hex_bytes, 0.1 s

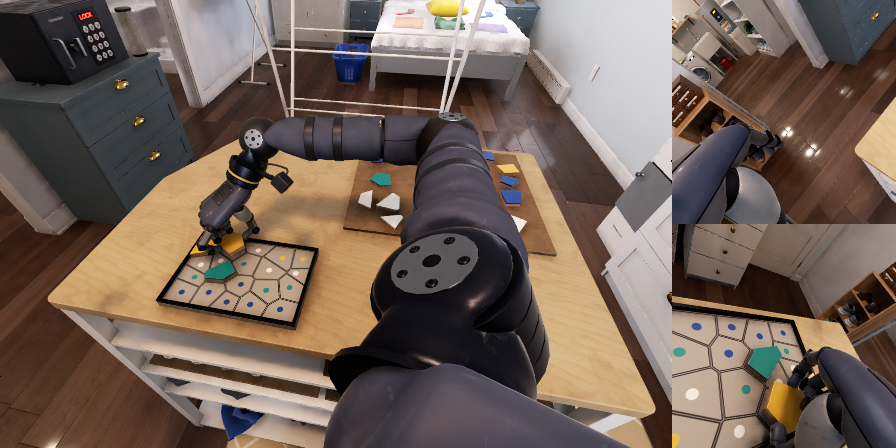R -205 470 420, 0 100 0, -79 0 -61, 25, tips 17 19 107, 16 75 108, 6 45 63, -10 43 56, -22 42 51. L -486 264 196, -1 100 0, 88 0 -48, 96, tips 15 12 123, 21 -106 124, 4 -106 125, -13 -107 122, -28 -104 102. Base. Head -61 44. Camera 496, 0 70 72, 100 0 0

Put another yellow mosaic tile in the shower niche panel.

7FF7FF81C800800800E4D800800800800800800800800800800800800800800800800800800800800800000800800800800800800800800800800800800800800800800800800800800
